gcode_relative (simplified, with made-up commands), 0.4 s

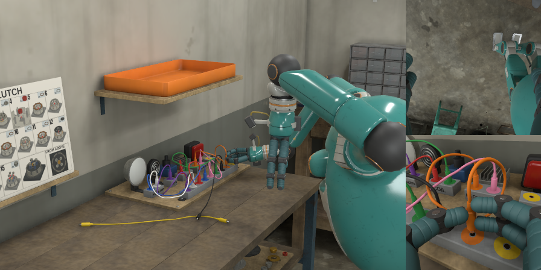R 551 -473 75, 97 16 -17, 17 -99 1, 4, tips 0 -14 131, 12 6 131, -12 8 132. L 232 371 325, 0 0 -100, 0 -100 0, 126, tips 0 75 145, 12 -74 147, -12 -74 147. Base. Camera 77 1616 752, 25 -93 -26, -97 -26 0

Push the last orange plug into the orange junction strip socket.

T1 G91 G1 X1.1 Y0.2 Z-6.8 A0.0 B0.0 C0.0 S0.0
